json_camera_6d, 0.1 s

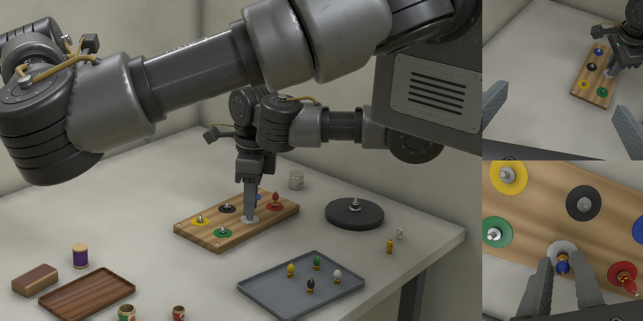R 17 87 1549, -3 91 42, 16 -41 90, 21. L -205 -62 1305, 26 25 93, 89 31 -33, 110. Base. Camera 771, 3 -91 -42
{"right": {"position": [0.017, 0.087, 1.549], "rotation": [-0.987, -0.094, 0.128, 0.156, -0.407, 0.900], "gripper": 0.021}, "left": {"position": [-0.205, -0.062, 1.305], "rotation": [0.369, -0.918, 0.147, 0.892, 0.306, -0.333], "gripper": 0.110}, "base": [0.000, 0.000, 0.000]}

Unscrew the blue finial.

{"right": {"position": [0.018, 0.088, 1.549], "rotation": [-0.987, -0.094, 0.129, 0.156, -0.407, 0.900], "gripper": 0.000}, "left": {"position": [-0.205, -0.062, 1.306], "rotation": [0.370, -0.917, 0.147, 0.892, 0.306, -0.333], "gripper": 0.110}, "base": [0.000, 0.000, 0.000]}
